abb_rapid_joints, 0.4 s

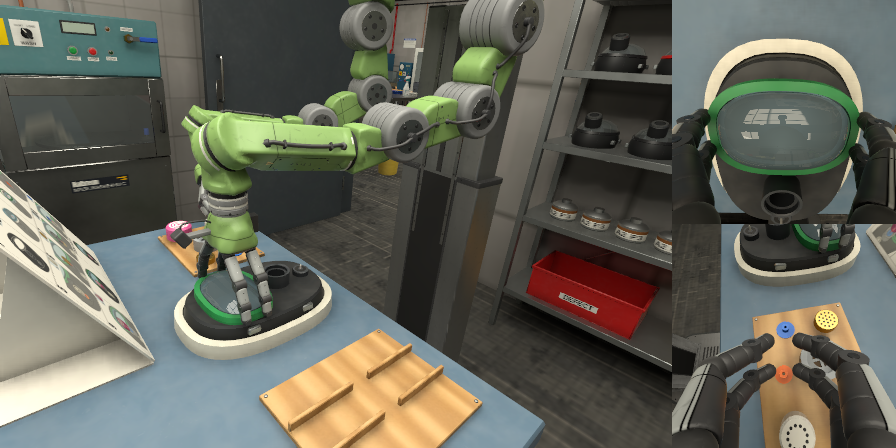R joints 17 -10 59 46 89 -128 41, 507 -150 79, 5 68 -73, 100 -8 -1, 17, tips 18 -17 147, 18 17 147, -18 17 147, -18 -17 147. L joints -7 19 46 30 141 116 -117, 609 131 58, 0 0 -100, 8 -100 0, 126, tips 19 79 143, 18 -80 143, -18 -80 143, -18 80 143. Torso joints 773. Base. Camera 819 675 435, -57 -72 -39, -80 59 6
T_ROB_R: MoveAbsJ [16.5,-9.9,59.1,46.4,88.8,-128.3,41.0], vmax, fine, tool0;
T_ROB_R: g_MoveTo 17.4;
T_ROB_R: Set_thumb [18.4,-16.8,146.8];
T_ROB_R: Set_index [18.4,16.6,146.5];
T_ROB_R: Set_middle [-18.4,16.6,146.7];
T_ROB_R: Set_ring [-18.4,-16.9,146.7];
T_ROB_L: MoveAbsJ [-7.1,18.9,45.9,30.0,141.4,116.0,-116.8], vmax, fine, tool0;
T_ROB_L: g_MoveTo 126.1;
T_ROB_L: Set_thumb [19.0,79.4,143.0];
T_ROB_L: Set_index [18.4,-80.2,142.8];
T_ROB_L: Set_middle [-18.4,-80.3,142.7];
T_ROB_L: Set_ring [-18.4,79.5,143.0];
Set_torso [773.3];
Set_base [0.0,0.0,0.0];

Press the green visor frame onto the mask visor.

T_ROB_R: MoveAbsJ [16.6,-10.2,59.3,46.6,88.9,-128.4,41.0], vmax, fine, tool0;
T_ROB_R: g_MoveTo 18.1;
T_ROB_R: Set_thumb [18.4,-16.9,146.8];
T_ROB_R: Set_index [18.4,17.4,146.7];
T_ROB_R: Set_middle [-18.4,17.0,146.9];
T_ROB_R: Set_ring [-18.4,-16.7,146.9];
T_ROB_L: MoveAbsJ [-7.3,18.9,46.3,30.0,141.0,116.3,-116.9], vmax, fine, tool0;
T_ROB_L: Set_thumb [18.6,44.5,150.0];
T_ROB_L: Set_index [18.4,-22.2,148.8];
T_ROB_L: Set_middle [-18.4,-22.5,148.8];
T_ROB_L: Set_ring [-18.4,21.7,148.9];
Set_base [-0.1,0.0,0.0];
